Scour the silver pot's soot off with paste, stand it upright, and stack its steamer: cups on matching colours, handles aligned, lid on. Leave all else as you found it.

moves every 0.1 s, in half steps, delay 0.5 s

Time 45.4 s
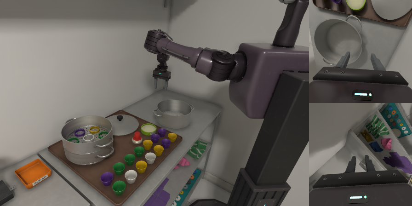C526 R680631514436553556495570428028e723586401 L513615535500600500413500548065e499529465

B467541564
B465544569
L506496500500502500500 B465544570
B466542568
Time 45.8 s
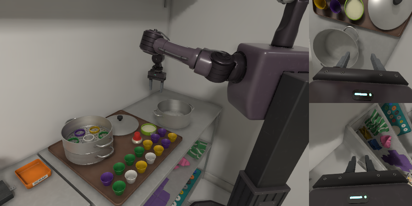C526 R669631514432553551499569428028e719586402 L501615523499600499409499542065e492529454

B469539562
L506498500 B474533553
B480526542
B487518528
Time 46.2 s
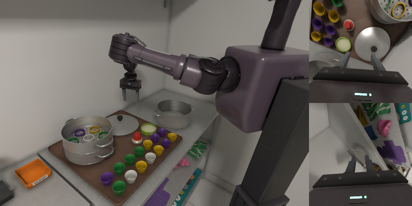C526 R626630501423553535516570430028e700586405 L460615472500600500402500521065e467529401

B494509513
hold
hold
hold
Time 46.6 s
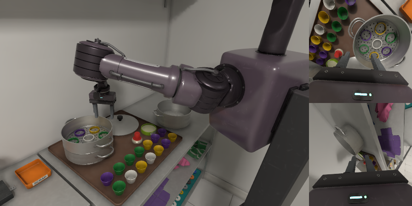C526 R600630488418553523527570434028e690586406 L440616433500600500400500506065e460529369

hold
hold
hold
hold
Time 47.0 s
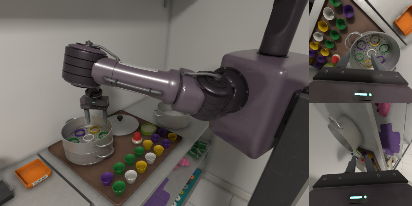C526 R595631485417553520529570434028e686586406 L437615425500600500400500502065e458529357

hold
hold
L503482497
L506466492e503482495
